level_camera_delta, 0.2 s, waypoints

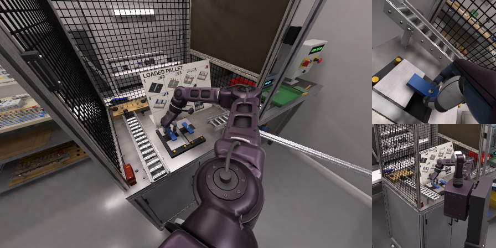R -78 460 423, 8 99 -7, -85 4 -52, 11, tips 13 23 104, 13 54 105, 5 38 53, -8 36 47, -19 35 43. Base. Head -60 43. Camera 515, 0 68 73, 100 0 0

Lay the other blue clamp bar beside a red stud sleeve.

R499504500500500500489t501514496i502486495r500500500l500500501 B500500500
